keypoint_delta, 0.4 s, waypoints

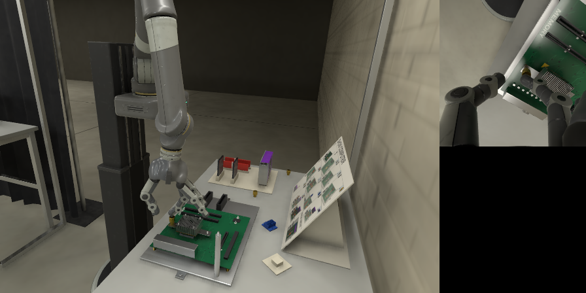R -155 468 705, -13 99 -2, 98 14 15, 26, tips 0 -26 176, 30 125 157, 0 23 178, -30 124 157. Base. Camera 566, 1 34 94, 100 -3 0

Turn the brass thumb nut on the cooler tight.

R503500496541499447492498504t500500500i500499501m500500500r500499501 B500500500
